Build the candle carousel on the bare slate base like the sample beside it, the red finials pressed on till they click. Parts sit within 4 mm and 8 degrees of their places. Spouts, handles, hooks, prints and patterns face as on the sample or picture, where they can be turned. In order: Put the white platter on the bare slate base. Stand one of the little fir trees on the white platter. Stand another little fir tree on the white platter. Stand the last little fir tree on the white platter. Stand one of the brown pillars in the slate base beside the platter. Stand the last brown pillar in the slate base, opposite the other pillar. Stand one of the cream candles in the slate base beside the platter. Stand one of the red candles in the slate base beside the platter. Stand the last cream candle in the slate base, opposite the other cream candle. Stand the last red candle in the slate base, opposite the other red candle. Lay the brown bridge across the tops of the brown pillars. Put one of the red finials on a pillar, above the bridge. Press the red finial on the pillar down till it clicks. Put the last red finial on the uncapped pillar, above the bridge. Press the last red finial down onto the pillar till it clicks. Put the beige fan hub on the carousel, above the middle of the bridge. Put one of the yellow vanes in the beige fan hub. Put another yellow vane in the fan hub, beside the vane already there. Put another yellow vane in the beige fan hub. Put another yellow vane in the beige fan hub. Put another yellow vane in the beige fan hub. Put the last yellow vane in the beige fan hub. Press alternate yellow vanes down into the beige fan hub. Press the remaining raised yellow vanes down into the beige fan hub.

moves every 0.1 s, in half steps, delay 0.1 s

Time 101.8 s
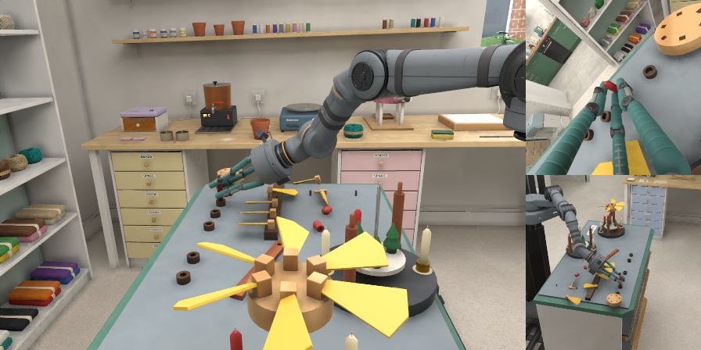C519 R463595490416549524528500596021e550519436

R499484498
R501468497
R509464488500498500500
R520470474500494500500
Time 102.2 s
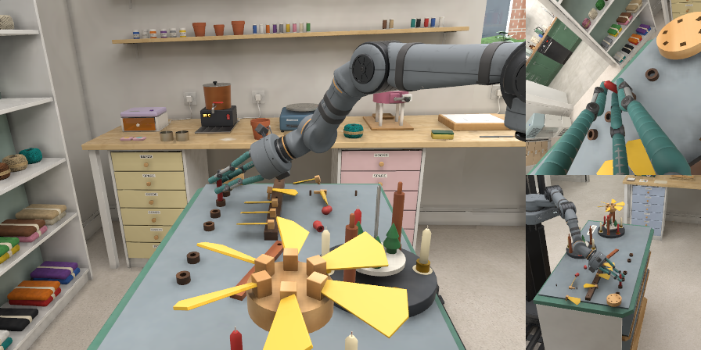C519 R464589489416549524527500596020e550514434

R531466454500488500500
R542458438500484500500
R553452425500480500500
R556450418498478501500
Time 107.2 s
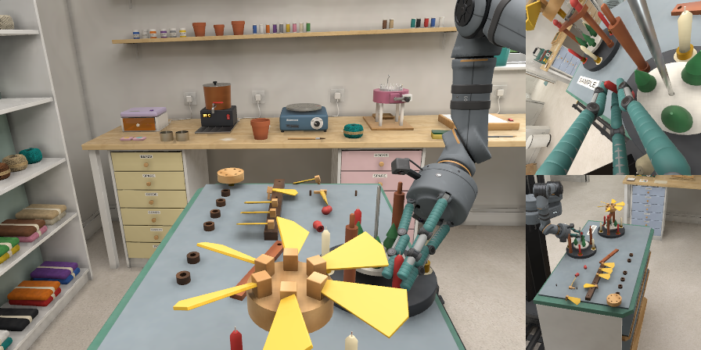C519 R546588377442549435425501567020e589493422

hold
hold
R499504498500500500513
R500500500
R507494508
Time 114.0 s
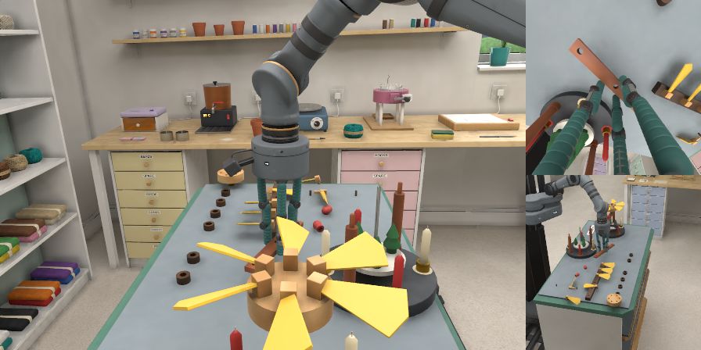C519 R503590413498600501412498548035e543479388

R568424504500510496500
R571426498500512496500
R572428488499512498500
R572432476499510498500
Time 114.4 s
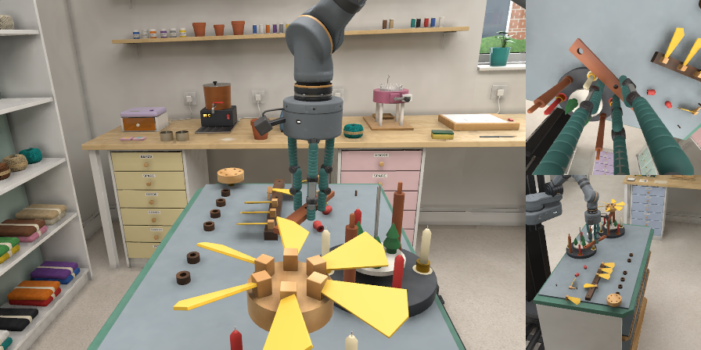C519 R517574414498600501417498555035e556465384

R570438466498510497500
R569444455498510497500
R564450451498510497500
R556456453500510496500
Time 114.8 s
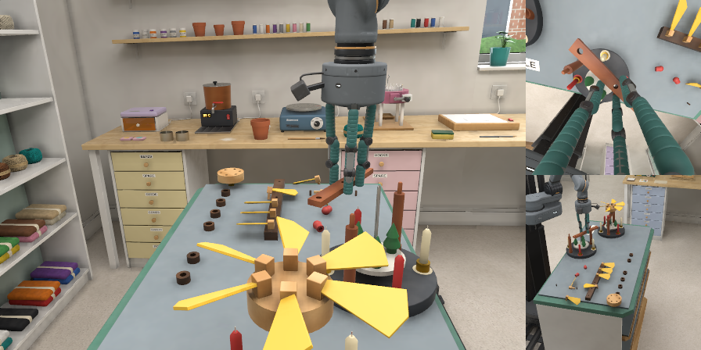C519 R534559406498600500422498562035e574452371

R543468463500508496500
R530484476499504498500
R515500486
R506514494
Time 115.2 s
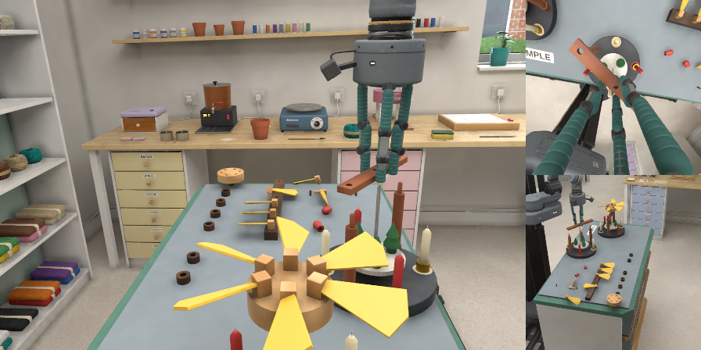C519 R543553399499600500425499566035e581448365

R502516499499502498500
R500508500
R500502500500500500500
hold
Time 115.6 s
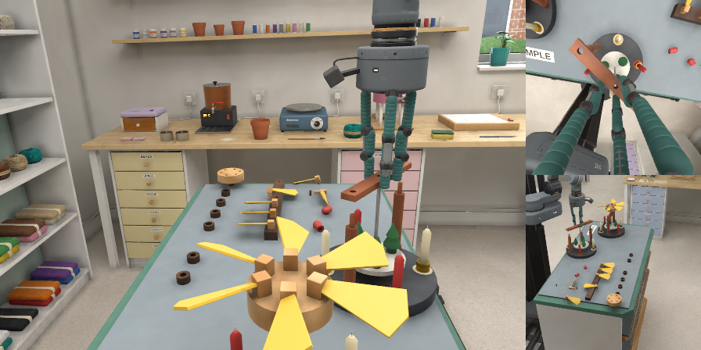C519 R543555398500600500425500567035e580449366

hold
hold
R500502500
R500506500
R500510500
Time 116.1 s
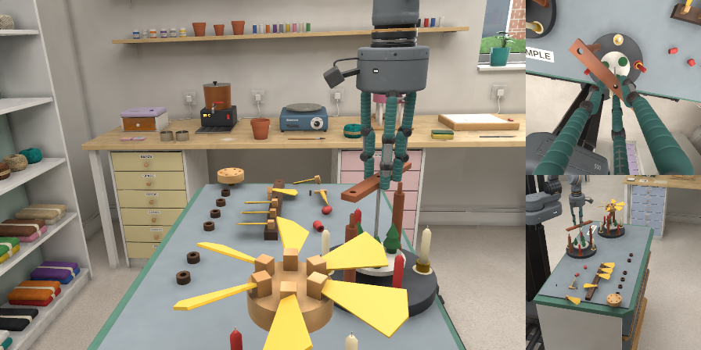C519 R543556398500600500425500566035e579449366

R500512500
R500512500
R500510500
R500510500
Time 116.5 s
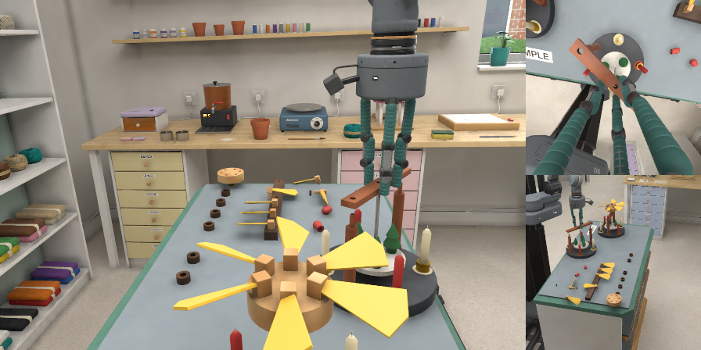C519 R543559398500600500425500566035e578450367

R500512500
R500512500
R500510500
R500510500501500502500
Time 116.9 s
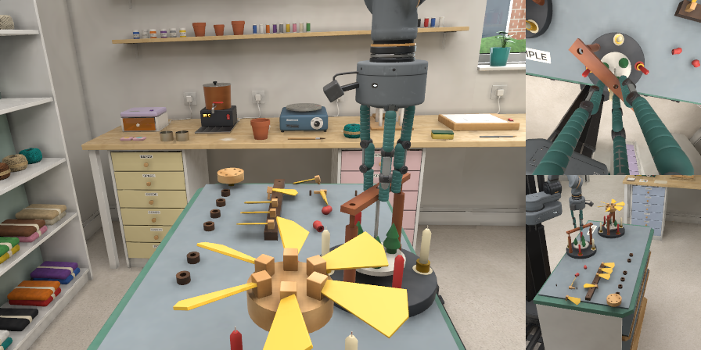C519 R543561398500600500425500566035e578450367

R500512500
R500512500
R500510500
R500510500e496510498
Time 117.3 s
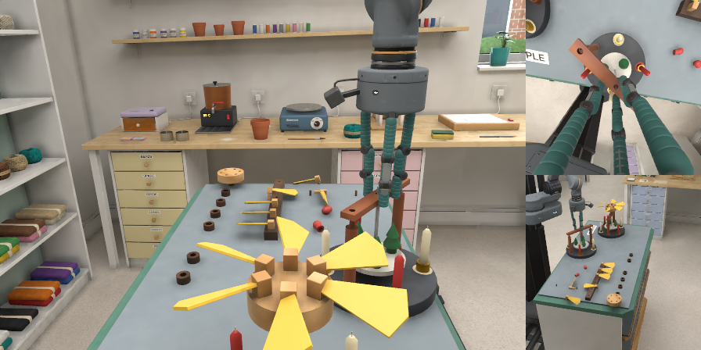C519 R543564398499600500425499566035e577451368

R500512500
R502512499
R500510500
R498510501
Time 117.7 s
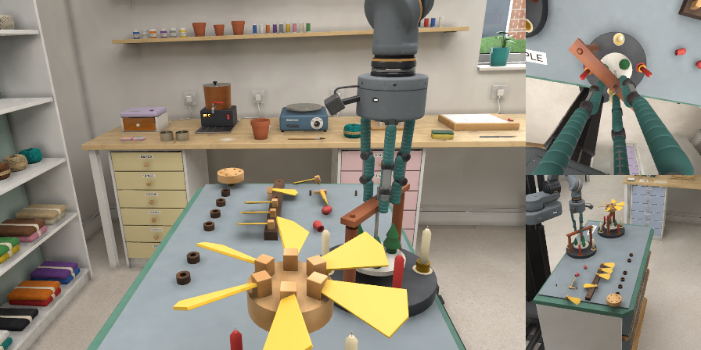C519 R544566398499600500425499566035e576453369

R500512500
hold
R500504500
R500500500
hold
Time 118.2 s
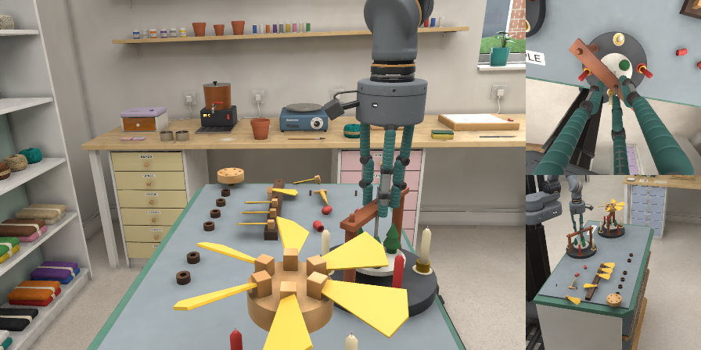C519 R543568398499600500425499566035e575453369

hold
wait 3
R500500500500500500513
hold
hold
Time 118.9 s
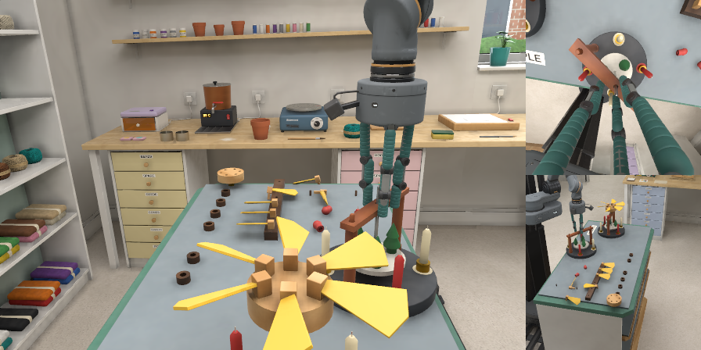C519 R543568398499600500425499566037e576453369

hold
hold
hold
R500488500
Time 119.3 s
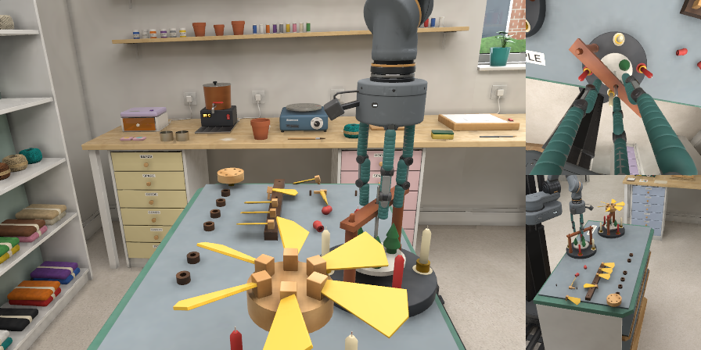C519 R543568398499600500425499566048e576453369

R502470499
R502448499
R500430500
R498430501
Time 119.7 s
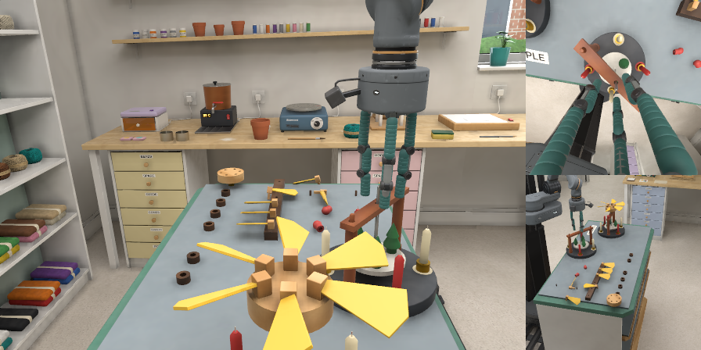C519 R544561398499600500425499566048e578451367

R500444500
R500464500
R500484500
hold
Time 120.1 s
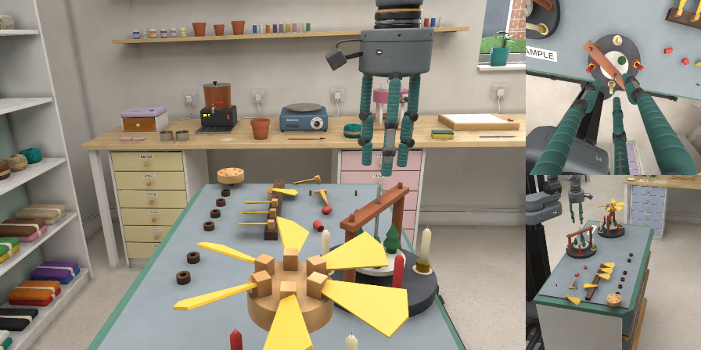C519 R544549398499600500425499566048e583447363

hold
hold
hold
B501498501
B504493506
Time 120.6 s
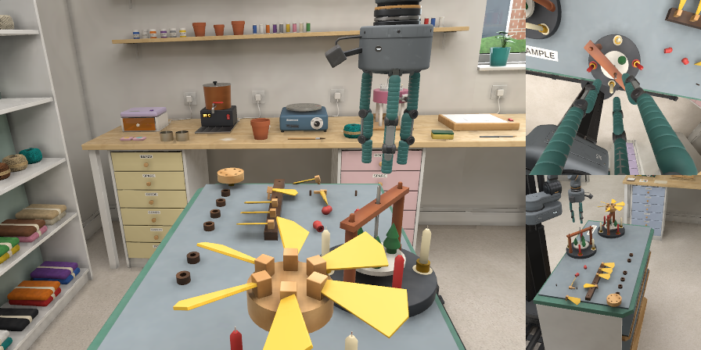C519 R544548398499600500425499566048e583447363

B509486512
B514477518
B517469524
R500500504500500500500 B520462529
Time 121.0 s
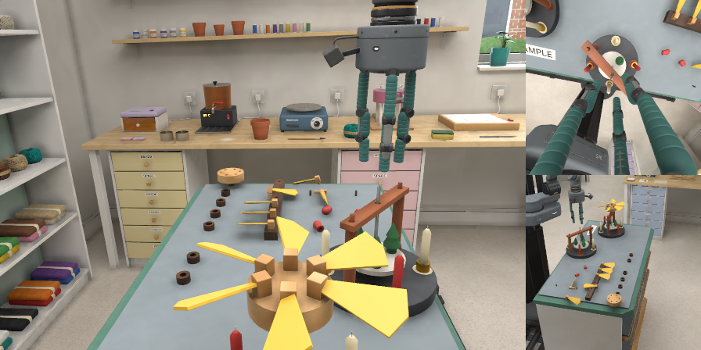C519 R543548402499600500422499563048e584447371

R501500502 B522456534
B524450538
B525445542
B525440545
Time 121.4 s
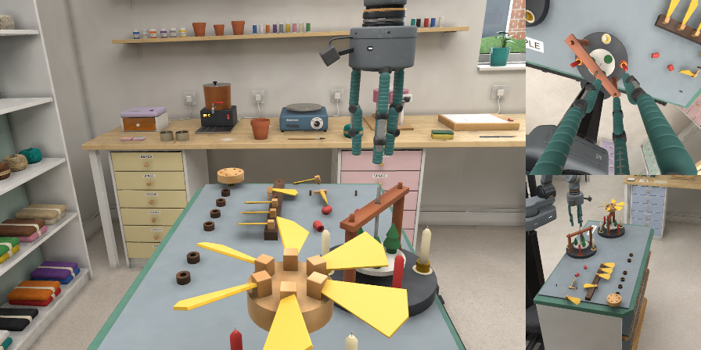C519 R543548412499600501417499556048e586447383

B524436546
B522434546
B519434547
B517435546
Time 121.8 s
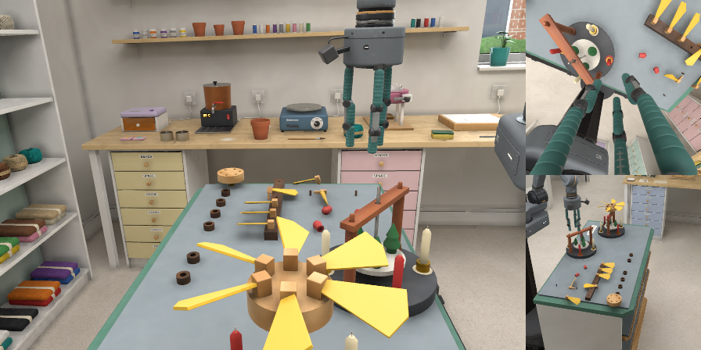C519 R544549430499600500409499542048e592447410

B514438544
B511440542
B508445538
B505451534
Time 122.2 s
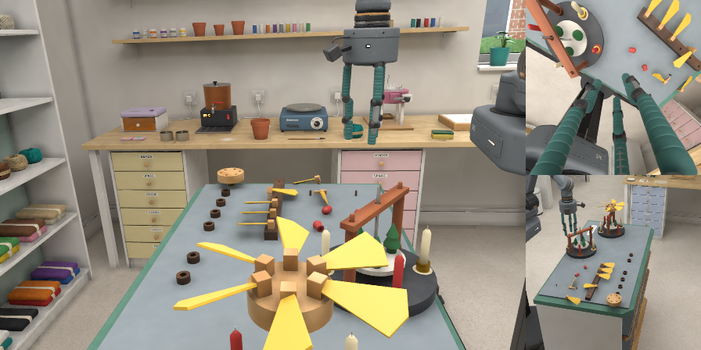C519 R546549442499600500405499531048e596447425

B504459529
B503466524
B501474518
B500483512
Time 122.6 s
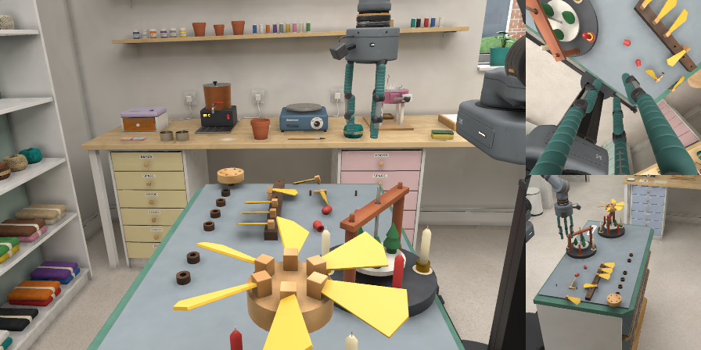C519 R550549453499600500402499522048e601447441

B500492506
hold
hold
hold
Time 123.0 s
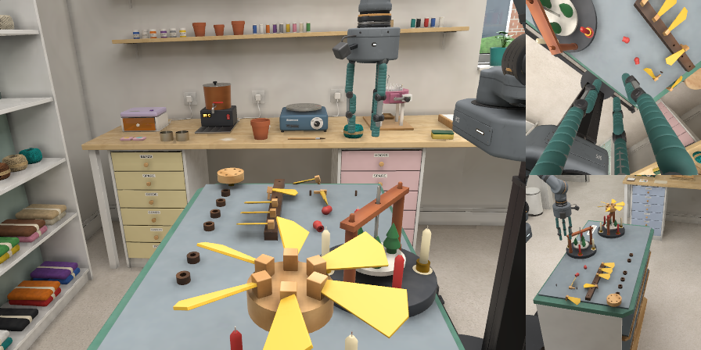C519 R550549454499600500402499520048e602447443

hold
hold
hold
R492516507500510500488
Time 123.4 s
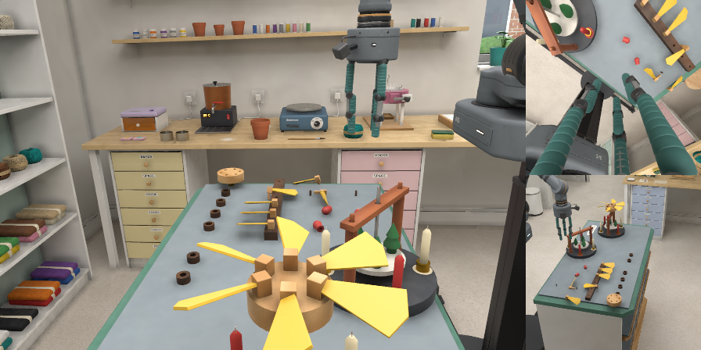C519 R550549454499600500402499520048e602447443

R485536514500522500500
R475554521500532500500
R470566524500540500500
R468572528500544500500
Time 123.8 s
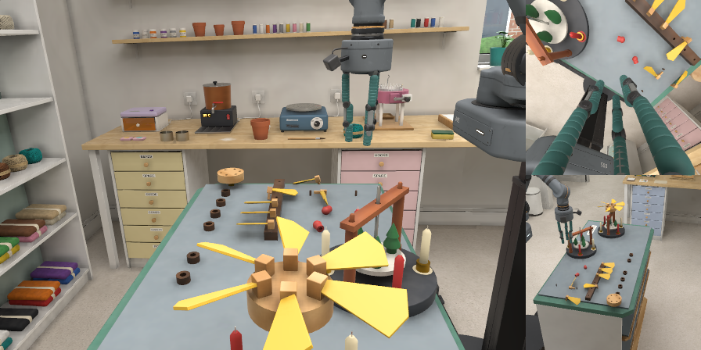C519 R547556457500600500406500534036e596450445

R468574528498546501500
R468572528498546501500
R466572529501546502500
R468574528501546502500
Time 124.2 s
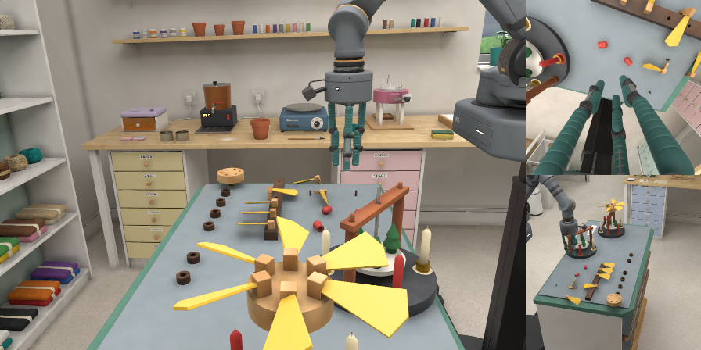C519 R540573463501600499426501567036e578460453

R468572528501546502500
R471564526501542502500
R475558521499534503500
R485550514499522503500
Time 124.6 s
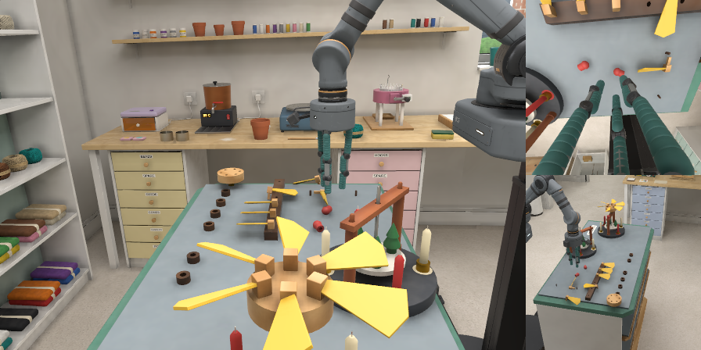C519 R534587469501600500448501586036e569468457

R491540505501510502500
R497524502
Re505508497
hold
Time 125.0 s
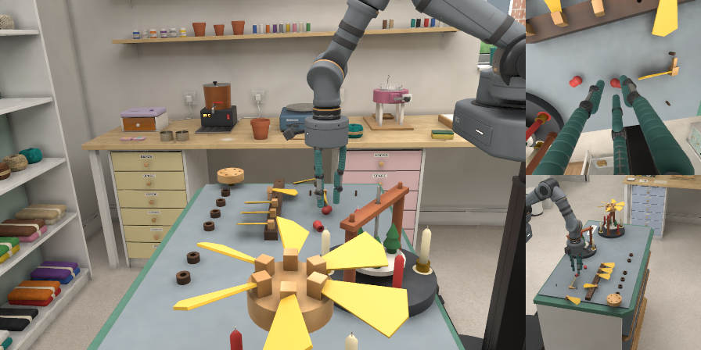C519 R531596470500600499458501591036e564475459

R502498499
hold
hold
hold
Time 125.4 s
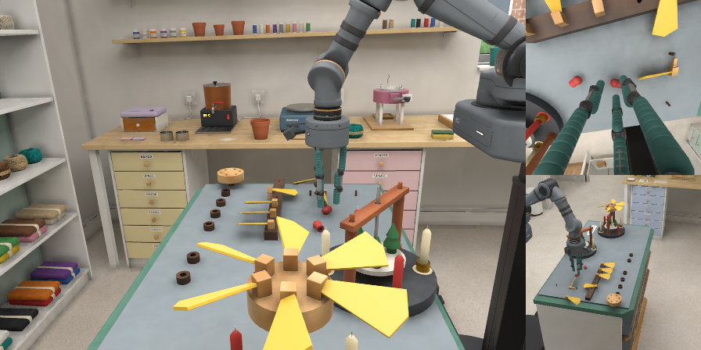C519 R531596470500600500458500591036e565475459

R500516500
R500532500
R499536498
R499532498
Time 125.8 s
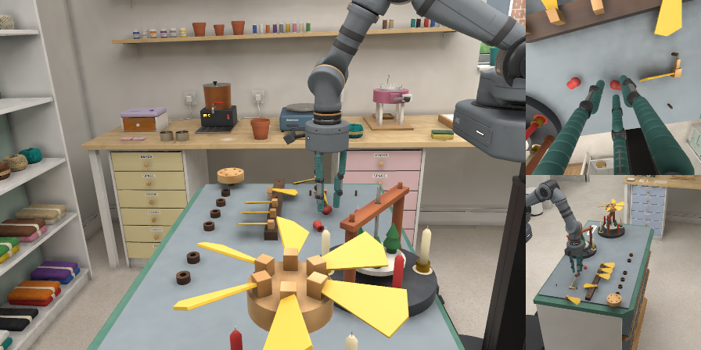C519 R532599470500600500457500591036e563477460

R502520499
hold
R500502500
hold
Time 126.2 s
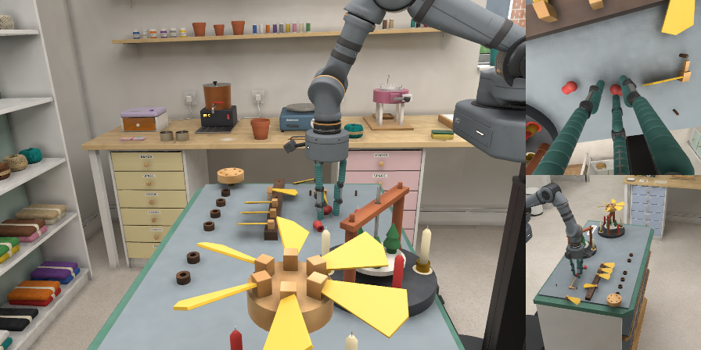C519 R532603470500600500458500591036e562480460

R500502500500500500464
hold
hold
hold
hold
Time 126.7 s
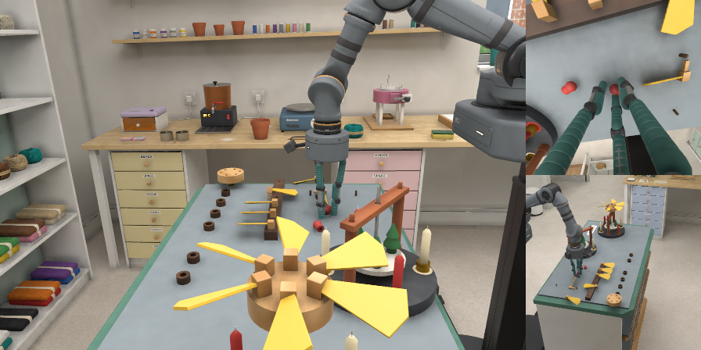C519 R532604470500600500458500591023e562480460

hold
hold
hold
R499498498
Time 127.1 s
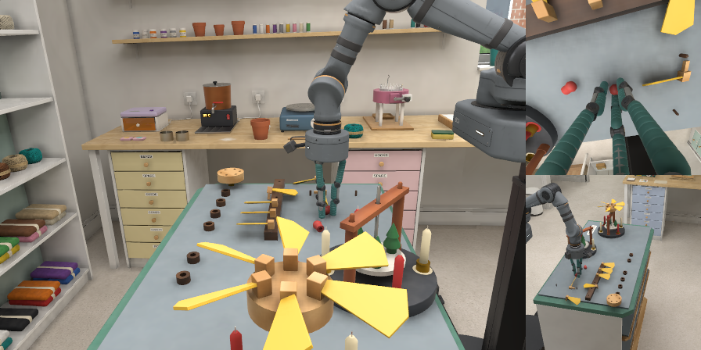C519 R532604470500600500458500591021e562480460

R499486498498498501500
R500476496497498499500
R500476488493496500500
R498482478488492500500
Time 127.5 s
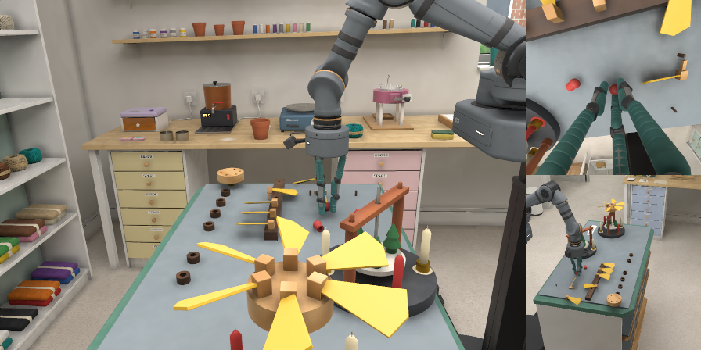C519 R531600469500600497456502590021e563478460

R497482463481488500500
R497478451474484499500
R495474440469482499500
R494470434465480500500
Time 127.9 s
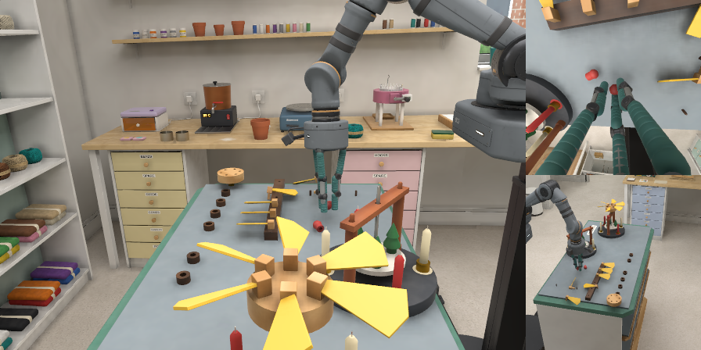C519 R531595459502598480446518583021e563476461

R494466427462476499500
R494462422458474499500
R494460420456474500500
R495460417454474501500e472526512
